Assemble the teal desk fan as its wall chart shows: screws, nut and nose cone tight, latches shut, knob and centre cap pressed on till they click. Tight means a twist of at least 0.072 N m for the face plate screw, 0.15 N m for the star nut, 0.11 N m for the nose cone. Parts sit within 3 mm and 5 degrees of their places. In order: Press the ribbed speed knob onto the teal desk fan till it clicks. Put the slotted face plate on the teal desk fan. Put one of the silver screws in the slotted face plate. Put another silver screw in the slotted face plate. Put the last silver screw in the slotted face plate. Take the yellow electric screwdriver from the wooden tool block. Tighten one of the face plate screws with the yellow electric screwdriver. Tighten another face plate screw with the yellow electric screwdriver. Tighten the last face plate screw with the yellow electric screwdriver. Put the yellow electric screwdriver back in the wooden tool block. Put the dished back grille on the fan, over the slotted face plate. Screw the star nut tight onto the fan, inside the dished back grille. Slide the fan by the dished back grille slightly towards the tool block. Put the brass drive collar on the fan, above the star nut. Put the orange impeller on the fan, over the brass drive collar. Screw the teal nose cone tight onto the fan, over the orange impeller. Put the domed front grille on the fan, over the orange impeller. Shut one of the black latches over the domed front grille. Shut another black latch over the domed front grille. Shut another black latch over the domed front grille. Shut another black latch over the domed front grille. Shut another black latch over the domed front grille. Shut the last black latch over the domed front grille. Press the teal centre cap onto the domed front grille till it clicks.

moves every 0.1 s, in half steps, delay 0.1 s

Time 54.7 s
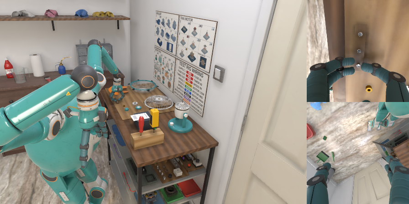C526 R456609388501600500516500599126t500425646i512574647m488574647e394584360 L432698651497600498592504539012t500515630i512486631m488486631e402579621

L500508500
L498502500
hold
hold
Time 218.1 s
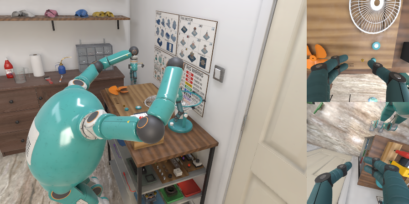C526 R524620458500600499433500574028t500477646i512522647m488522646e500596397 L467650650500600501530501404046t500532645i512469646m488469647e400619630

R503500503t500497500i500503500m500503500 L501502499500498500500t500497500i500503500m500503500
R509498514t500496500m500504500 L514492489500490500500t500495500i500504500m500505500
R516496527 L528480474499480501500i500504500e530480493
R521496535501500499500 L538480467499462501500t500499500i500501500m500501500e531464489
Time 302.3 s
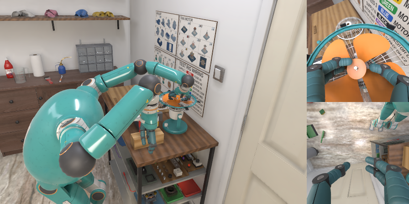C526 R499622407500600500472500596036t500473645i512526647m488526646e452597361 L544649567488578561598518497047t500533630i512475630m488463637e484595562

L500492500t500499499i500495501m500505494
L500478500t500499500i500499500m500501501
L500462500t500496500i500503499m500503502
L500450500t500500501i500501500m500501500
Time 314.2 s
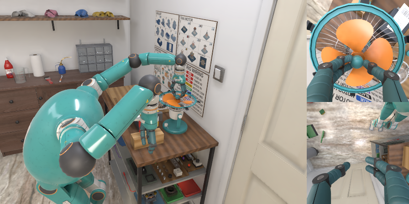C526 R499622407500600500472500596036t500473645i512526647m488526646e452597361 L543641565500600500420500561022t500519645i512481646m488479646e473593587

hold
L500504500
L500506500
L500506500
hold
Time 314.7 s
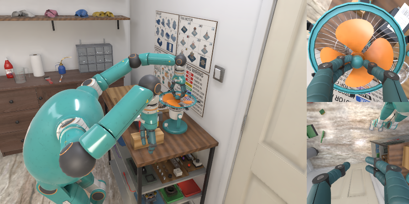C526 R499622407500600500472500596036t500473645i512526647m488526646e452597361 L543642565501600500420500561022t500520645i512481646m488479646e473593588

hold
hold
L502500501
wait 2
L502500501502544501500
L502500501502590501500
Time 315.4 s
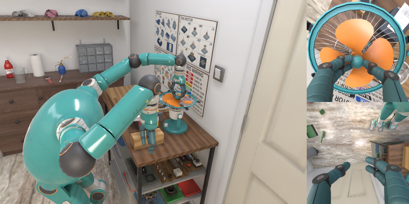C526 R499622407500600500472500596036t500473645i512526647m488526646e452597361 L543641565501600500428500570022t500520645i512481646m488480646e473593587

L504502501499610502500
L504502501499612502500e503504499
L504500500499610502500
L504500500500612500500
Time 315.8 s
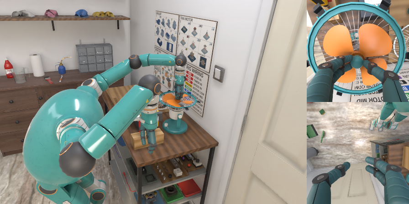C526 R499621407500600500472500596036t500473645i512526647m488526646e452597361 L544642565500600500501500600022t500520645i512481646m488480646e474595588

L504502500500612500500
L503502499502610501500
L503502497502612501500t500488496i500510496
L503502497499612502500
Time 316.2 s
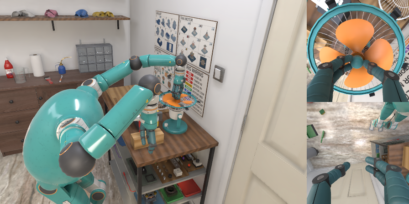C526 R499622407500600500472500596036t500473645i512526647m488526646e452597361 L544642565501600500574499567022t500520645i512481646m488480646e474597588

L503500497499612502500
L501500496500610500500
L501502496500610500500
L501500496499612502500
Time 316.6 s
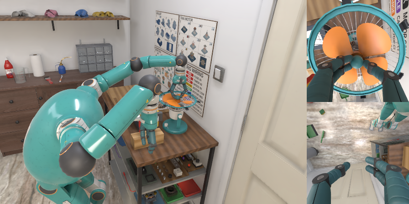C526 R499622407500600500472500596036t500473645i512526647m488526646e452597361 L544642565500600500600500491022t500519645i512481646m488480646e475599588

L501500496501612503500
L500502496500610500500e500500500
L500502496500612500500
L499500497500612500500
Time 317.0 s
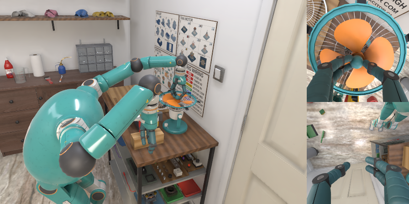C526 R499621407500600500472500596036t500473645i512526647m488526646e452597361 L544642564500600500562500421022t500519645i512480646m488479646e475600588

L499502497499612502500
L499502497499612502500
L499500497500612500500
L498502499500610500500
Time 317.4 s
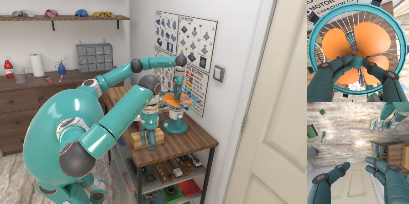C526 R499622407500600500472500596036t500473645i512526647m488526646e452597361 L544642564500600500484500401022t500519645i512480646m488479646e476602589

L498502499499612502500
L498502499499612502500
L498502499499610502500
L499502502500612500500e500500504
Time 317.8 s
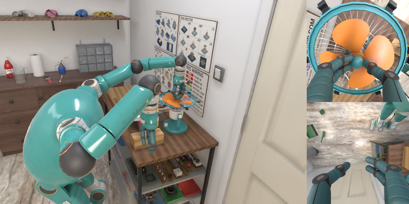C526 R499622407500600500472500596036t500473645i512526647m488526646e452597361 L543642564500600500417500444022t500519645i512481646m488479646e476603590

L499502502500612500500
L499500502500602500500
L500502500499566502500
hold
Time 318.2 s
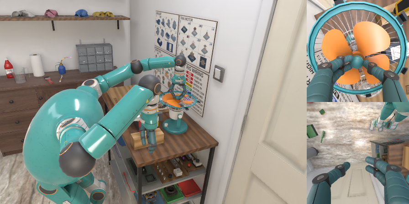C526 R499622407500600500472500596036t500473645i512526647m488526646e452597361 L543642565501600500400501509022t500519645i512481646m488480646e476604590

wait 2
L500500500t500494499i500505499m500505499
L500498500500500500500t500501500i500501500m500501500
Lt500501500i500499500m500498500
Lt500502500i500497500m500497500
L500500500t500503500i500496500m500496500
Lt500507500i500493500m500493500
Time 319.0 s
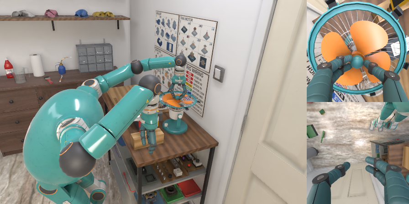C526 R499622407500600500472500596036t500473645i512526647m488526646e452597361 L543642565500600500401500511027t500522646i512478646m488477646e476604590

hold
Lm500497500
hold
L500500500500492500500t500501500
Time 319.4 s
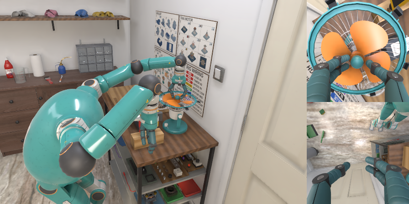C526 R499622407500600500472500596036t500473645i512526647m488526646e452597361 L543642565500600500401500511039t500528646i512472647m488471646e476604590

L500500500500456500500
L501500498501416498500
L501500496501396498500
L501500498500390500500
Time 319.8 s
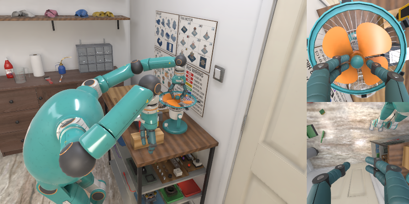C526 R499622407500600500472500596036t500473645i512526647m488526646e452597361 L543642565501600500405501470040t500529646i512472647m488472646e476603590

L501500498500390500500e499490497
L503500499501390498500
L503500499501392498500
L503502499500392500500
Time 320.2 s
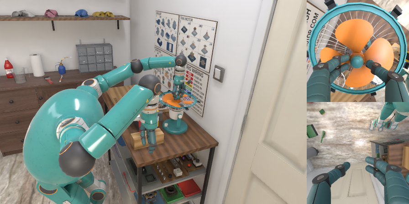C526 R499622407500600500472500596036t500473645i512526647m488526646e452597361 L544642564501600500456501410040t500529646i512472647m488472646e476602589

L503498499500392500500
L502500501501390498500
Re499500502 L502500501501390498500e496488499
L502500501501390498500
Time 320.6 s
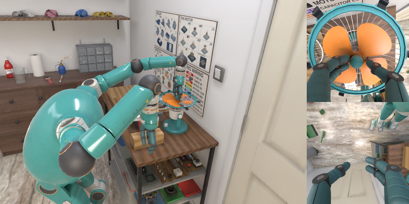C526 R499622407500600500472500596036t500473645i512526647m488526646e452597361 L544642564500600500534500406040t500529646i512472647m488472646e476600588

L501500503501390498500
L501498503501390498500
L501500503498392499500
L501500503498392499500
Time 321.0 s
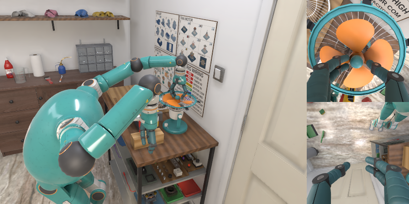C526 R499621407500600500472500596036t500473645i512526647m488526646e452597361 L545642565500600500592500460040t500529646i512472647m488472646e475599588

L501500503501392498500
L499500502501390498500e496490500
L499500502500390500500
L499500504500390500500
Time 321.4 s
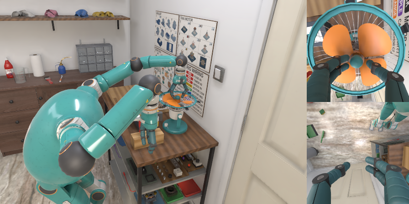C526 R499622407500600500472500596036t500473645i512526647m488526646e452597361 L545642565501600500592499539040t500529646i512472647m488472646e475598588

L497500501500392500500
L497500501501392498500
L497500501501390498500e494484498
L497500501501390498500
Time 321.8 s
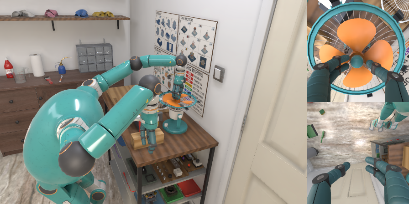C526 R499622407500600500472500596036t500473645i512526647m488526646e452597361 L544642565500600500536499593040t500529646i512472647m488472646e474596588

L498498499500390500500
L498500499498390499500
L498500499499390497500
L498500499501398498500t500496500i500504500m500504500
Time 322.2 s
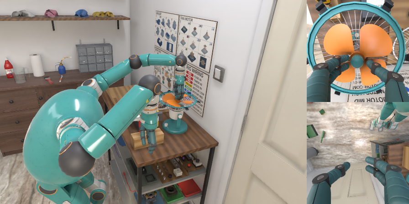C526 R499622407500600500472500596036t500473645i512526647m488526646e452597361 L544642565500600500457500590040t500529646i512472647m488472646e473594588

L498502499500436500500t500497499i500502500m500502500
Lt500492498i500505499m500505499
L500504500t500498500i500501500m500501500
Lt500495499i500504499m500504499
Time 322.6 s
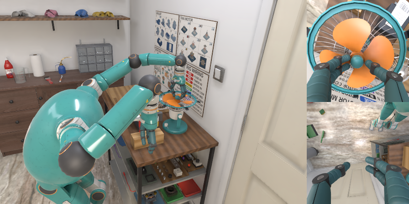C526 R499622407500600500472500596036t500473645i512526647m488526646e452597361 L544642565500600500426500567031t500524645i512475646m488475646e473593588

Lt500499501i500502501m500502501
Lt500497501i500504501m500504501
Lt500497501i500504501m500503501
Lt500495500i500505500m500505500
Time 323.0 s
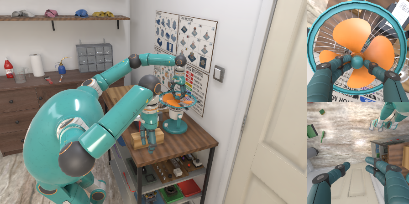C526 R499622407500600500472500596036t500473645i512526647m488526646e452597361 L543642565500600500426500568025t500521646i512478647m488479647e473593588

Lt500501500i500501500m500506500
Lt500498499i500503499m500501499
Lt500493498i500506498m500504499
Lt500487496i500509497m500507497
L500500500500524500500t500489497
L502500501500568500500t500490496
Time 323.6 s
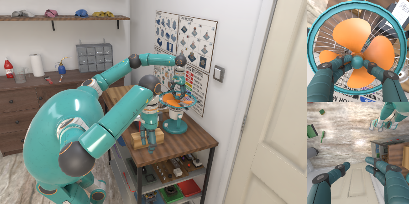C526 R499622407500600500472500596036t500473645i512526647m488526646e452597361 L543642565500600500431500572023t500520646i512479647m488480646e473594588

L502500501500598500500t500490496i500509497
L502500501499608502500t500489496m500507498
L504500501501610503500t500488496i500510497m500508498e503506497
L504500500502610501500t500487495i500511497m500509497
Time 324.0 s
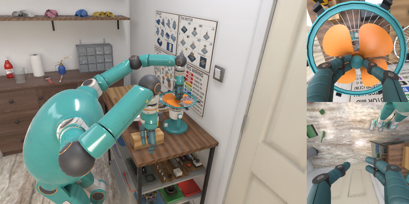C526 R499621407500600500472500596036t500473645i512526647m488526646e452597361 L544642565500600500500500600022t500519645i512480647m488481646e474596588

L503500499500612500500
L503500499499610502500i500512496
L503500499499610502500
L503500497500612500500
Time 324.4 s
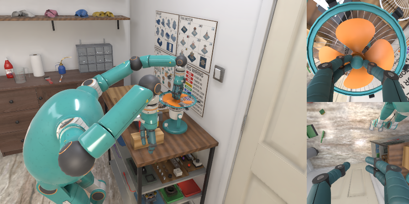C526 R499622407500600500472500596036t500473645i512526647m488526646e452597361 L544642565500600500573500569022t500519645i512480647m488481646e475598588

L503500497500612500500
L501500496500610500500
L501500496500610500500e500500500
L501500496500610500500
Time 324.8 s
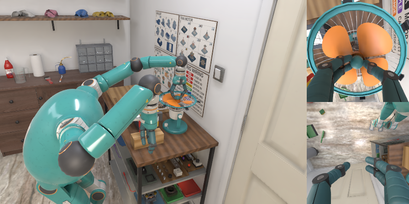C526 R499621407500600500472500596036t500473645i512526647m488526646e452597361 L544642565500600500600500493022t500519645i512480647m488481646e475599588

L501500496500610500500
L499500497500612500500
L499500497500612500500
L499500497499610502500
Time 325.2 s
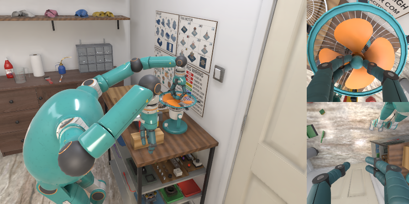C526 R499622407500600500472500596036t500473645i512526647m488526646e452597361 L544642564501600500563500423022t500519645i512480647m488480646e475601589

L499500497499610502500
L499500497500610500500
L498500499500612500500
L498500499499610502500
